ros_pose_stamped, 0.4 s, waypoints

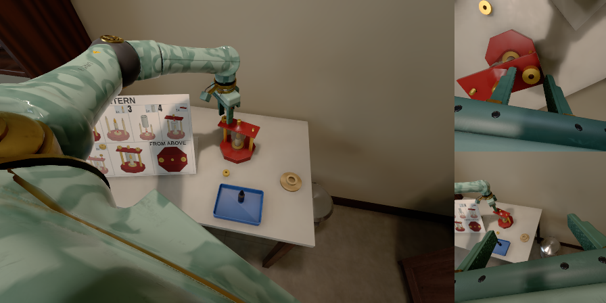R 375 -202 1448, 62 60 -50, 74 -67 11, 110. L 527 375 970, -1 0 -100, 36 93 -1, 44. Base. Head 37 53. Camera 92 44 1487, 48 36 -80, 60 -80 0
right_pose: {position: {x: 0.3749, y: -0.2021, z: 1.4476}, orientation: {x: -0.779, y: -0.378, z: -0.475, w: 0.157}}
right_gripper: {position: 0.1100}
left_pose: {position: {x: 0.5270, y: 0.3751, z: 0.9703}, orientation: {x: -0.184, y: -0.983, z: 0.002, w: 0.004}}
left_gripper: {position: 0.0439}
base: {forward: 0.0000, left: 0.0000, turn_left: 0.000}
head: {pan: 0.638, tilt: 0.929}

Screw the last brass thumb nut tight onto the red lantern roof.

right_pose: {position: {x: 0.3745, y: -0.2024, z: 1.4477}, orientation: {x: -0.779, y: -0.378, z: -0.475, w: 0.157}}
left_pose: {position: {x: 0.4861, y: 0.3445, z: 0.9900}, orientation: {x: -0.077, y: -0.997, z: 0.001, w: 0.003}}
